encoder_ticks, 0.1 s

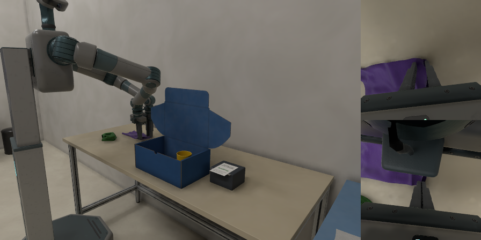R joints 74 13 -118 89 64 -53 82, 561 1 22, 11 11 -99, 14 -99 -9, 2. L joints 70 6 -108 61 81 -64 -112, 652 21 19, -1 3 -100, 13 -99 -3, 26. Torso joints 877. Base. Camera -223 -1454 528, 60 76 -23, 78 -62 0
2890,2195,704,3065,2781,1447,2980,2,2848,2118,814,2738,2968,1316,771,26,877,0,0,2048

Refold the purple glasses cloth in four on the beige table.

2888,2194,703,3062,2782,1447,2979,3,2844,2117,814,2734,2967,1318,770,26,877,0,0,2048
